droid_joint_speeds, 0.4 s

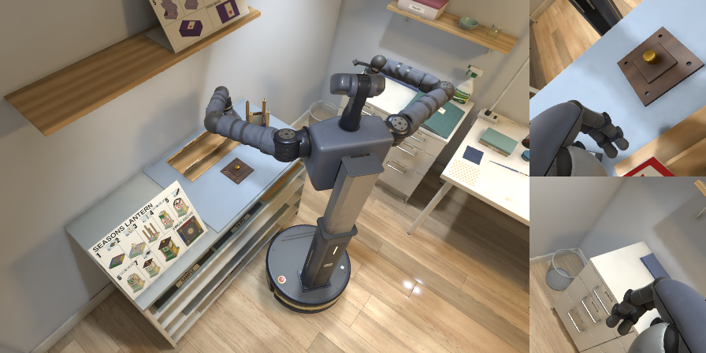R joints 104 66 -100 109 62 -78 72, 560 -351 317, -1 0 -100, 91 -42 -1, 26, tips 15 26 124, 24 67 125, 6 68 125, -10 40 66, -21 39 59. L joints 79 51 -97 67 108 -88 -129, 527 386 125, 19 15 -97, 77 60 24, 29, tips 15 -25 125, 23 -69 125, 6 -69 126, -10 -40 66, -21 -39 60. Torso joints 793. Base. Camera -753 531 1415, 58 -16 -79, -22 -98 4

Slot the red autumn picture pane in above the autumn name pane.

[0.00, 0.00, 0.00, 0.00, 0.00, 0.00, 0.00, 0.73, 0.000, 0.000, 0.000, 0.000, 0.000, 0.000, 0.000, 0.000, 0.000, 0.000, 0.000, 0.000, 0.000, 0.000, 0.000, -0.01, 0.00, -0.01, 0.00, -0.02, 0.01, 0.01, 0.70, 0.000, 0.000, 0.000, 0.000, 0.000, 0.000, 0.000, 0.000, 0.000, 0.000, 0.000, 0.000, 0.000, 0.000, 0.000, 0.000, 0.000, 0.000, 0.000]
